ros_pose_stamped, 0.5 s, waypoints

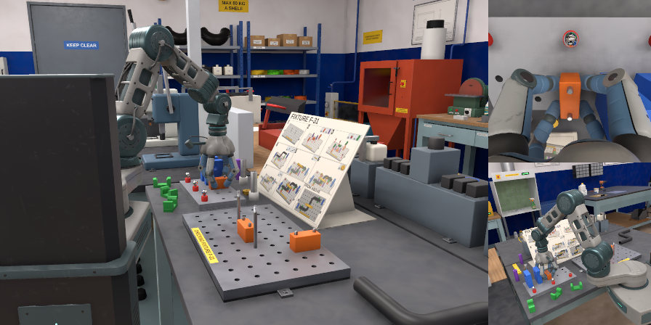R 449 -280 45, 0 0 -100, 88 -47 0, 39, tips 0 -28 156, 30 0 157, 0 29 157, -29 0 156. Base. Camera -862 -296 401, 97 -5 -22, -6 -100 -1
pose: {position: {x: 0.4486, y: -0.2795, z: 0.0445}, orientation: {x: -0.856, y: -0.517, z: 0.001, w: 0.002}}
gripper: {position: 0.0388}
thumb: {thumb_x: 0.0000, thumb_y: -0.0284, thumb_z: 0.1562}
index: {index_x: 0.0299, index_y: 0.0000, index_z: 0.1567}
middle: {middle_x: 0.0000, middle_y: 0.0294, middle_z: 0.1567}
ring: {ring_x: -0.0290, ring_y: 0.0000, ring_z: 0.1563}
base: {forward: 0.0000, left: 0.0000, turn_left: 0.000}

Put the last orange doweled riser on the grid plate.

pose: {position: {x: 0.4451, y: -0.2794, z: 0.0668}, orientation: {x: -0.856, y: -0.516, z: 0.002, w: 0.001}}
gripper: {position: 0.0240}
thumb: {thumb_x: 0.0000, thumb_y: -0.0148, thumb_z: 0.1503}
index: {index_x: 0.0077, index_y: 0.0000, index_z: 0.1467}
middle: {middle_x: 0.0000, middle_y: 0.0083, middle_z: 0.1468}
ring: {ring_x: -0.0090, ring_y: 0.0000, ring_z: 0.1475}
